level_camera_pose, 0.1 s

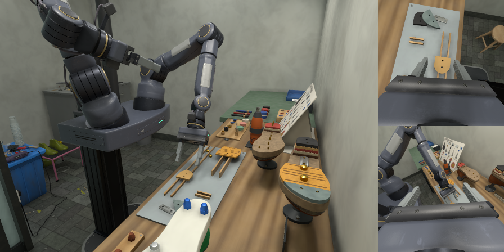R -130 46 689, 68 41 62, 63 11 -77, 110. L -12 393 744, -24 79 -57, -93 -1 38, 66. Base. Camera 1249, -1 33 94, 100 2 0
R468511422568541562563511423110 L497598436476579443407499538066 B500500500

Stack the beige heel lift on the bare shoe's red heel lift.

R467512422568541562563511423110 L495601436473578444410499543066
